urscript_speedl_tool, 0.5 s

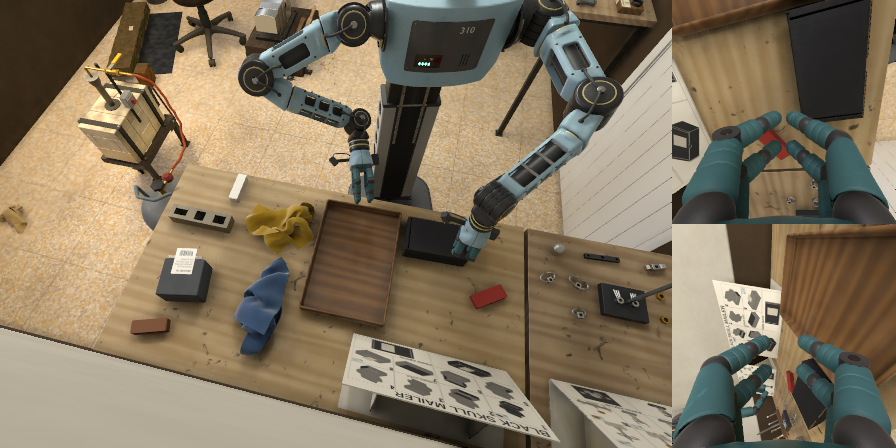R 73 891 547, 8 40 -91, -3 92 40, 28, tips 18 -22 131, 19 22 131, -19 22 131, -19 -22 131. L 332 891 382, -3 100 -8, 38 9 92, 4, tips 19 10 131, 19 -10 131, -19 -10 131, -19 10 131. Base. Camera 1054, -1 89 46, 100 1 0

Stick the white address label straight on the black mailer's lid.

speedl(in_tool([0.002, 0.001, 0.001, 0.00, 0.00, 0.01]), a=5) # right
rq_move(193) # right
set_thumb([0.000, 0.000, 0.000]) # right
set_index([0.000, 0.000, 0.000]) # right
set_middle([0.000, 0.000, 0.000]) # right
set_ring([0.000, 0.000, 0.000]) # right
speedl(in_tool([0.002, -0.002, 0.000, 0.00, 0.00, 0.00]), a=5) # left
rq_move(246) # left
set_thumb([0.000, 0.000, 0.000]) # left
set_index([0.000, 0.000, 0.000]) # left
set_middle([0.000, 0.000, 0.000]) # left
set_ring([0.000, 0.000, 0.000]) # left
set_base([-0.008, -0.200, 0.381])
